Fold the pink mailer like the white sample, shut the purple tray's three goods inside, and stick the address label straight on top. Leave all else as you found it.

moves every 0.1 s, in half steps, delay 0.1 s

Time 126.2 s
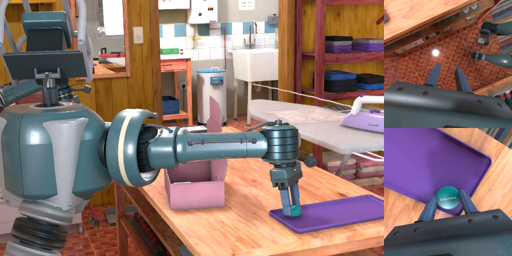C512 R566640628515598491447500415053e546576560 L400603715525597493472500404034e328575679

R466462475500480500500
R445466464502470501500
R433468456500464503500
R429470455500464503500
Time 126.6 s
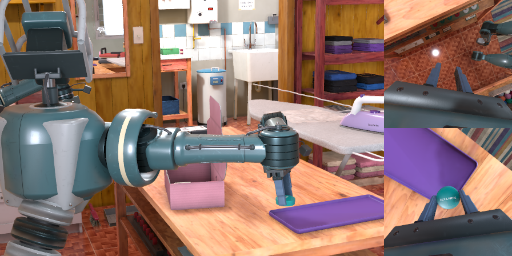C512 R559632624515599493459500409053e544578552 L400603715525597493472500404034e328575679

R423472463500466503500e483526455
R416474473499468504500e487522470
R406476485498472506500e496510492
R398478497500474507500
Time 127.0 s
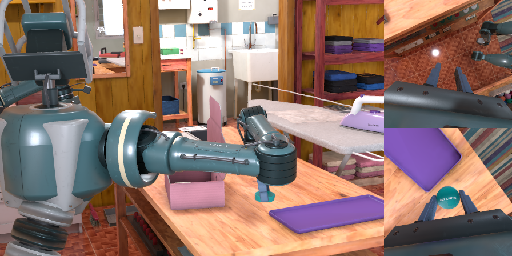C512 R544626615515599498483500401053e541583542 L400603715525597493472500404034e328575679

R392482505500478507500
R391482509500480507500
R400484518500482507500
R409486529500482507500
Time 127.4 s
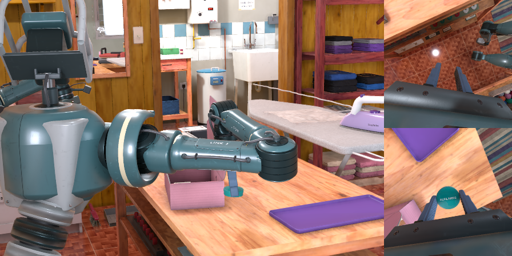C512 R522621616511599500500500400053e543580546 L400603715525597493472500404034e328575679

R427488548499486504500
R447492565500492503500
R469496586500496500500e501442603
R485500601e492446606
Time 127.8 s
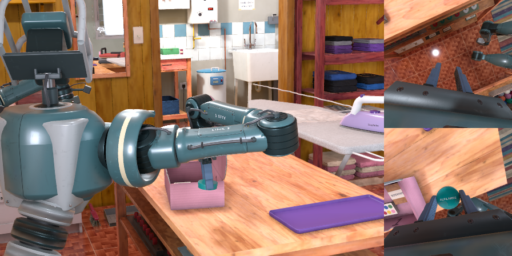C512 R507619625509600501510500401053e546570563 L400603715525597493472500404034e328575679

R494500610501500498500
R495500611502500497500
R497500612501500496500
R497500612501500496500
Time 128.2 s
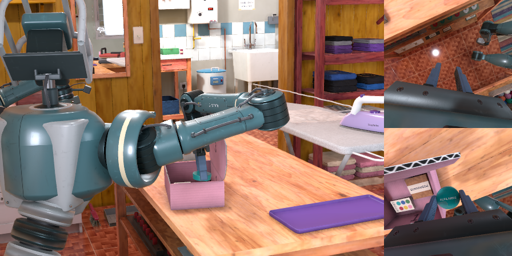C512 R504619646510599501511500401053e543560585 L400603715525597493472500404034e328575679

R497500612502500497500e462484591
R498500610504500495500e457486588
R498500610502500494500
R497500612
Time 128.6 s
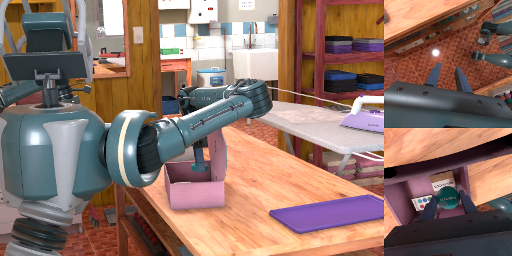C512 R503619667513599501511499401053e535557605 L400603715525597493472500404034e328575679

R498504610502500497500
R501508603504500495500
R505528578
R510550550
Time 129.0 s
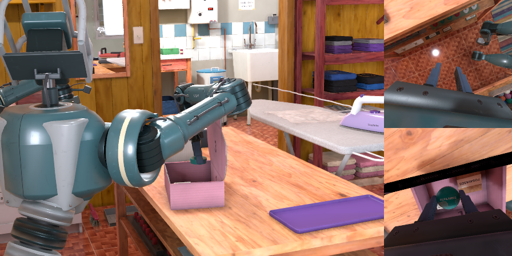C512 R502620692516599501511500401053e523559622 L400603715525597493472500404034e328575679

R517572525501500498500
R518580509
R512570501
R506552499
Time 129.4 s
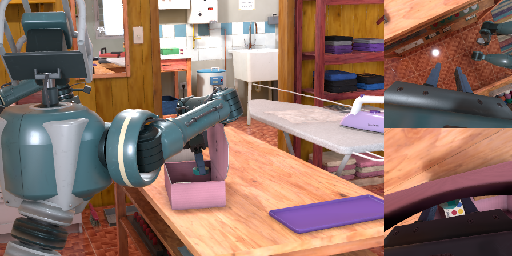C512 R504633699517599502511500401053e520566628 L400603715525597493472500404034e328575679

R501540498e498514506
R500536500e496510505
R500522500
hold
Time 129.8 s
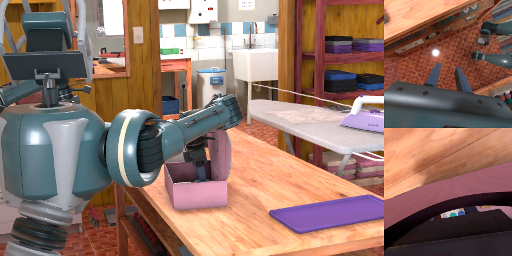C512 R505643699517599502511500401053e520570628 L400603715525597493472500404034e328575679

hold
hold
R500498500500500500510
hold
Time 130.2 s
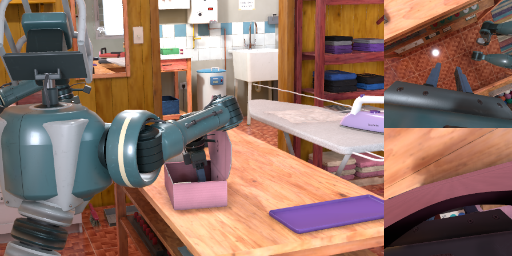C512 R505644699517599502511500401055e520570629 L400603715525597493472500404034e328575679

R500496500
R498486499
R484452498
R468416496
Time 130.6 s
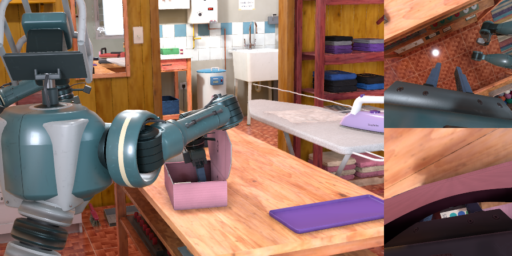C512 R504641698517599502511500401063e520570628 L400603715525597493472500404034e328575679

R459396495500498500500
R462400491498494499500
R463422483500484500500
R463446473500474500500
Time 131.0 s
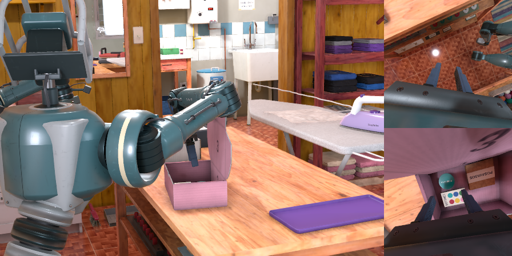C512 R496621697517598503514500401063e518561627 L400603715525597493472500404034e328575679

R465460467499466502500
R463464465499462502500
R465466464500460500500
R465466464500460500500
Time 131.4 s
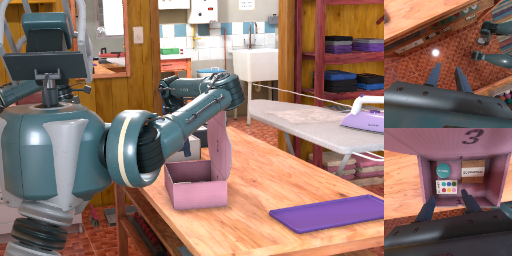C512 R489612690516599507538501408063e521555623 L400603715525597493472500404034e328575679

R465468464500462500500e507478480
R463466465498462499500
R465466464497462500500
R465466464499462502500
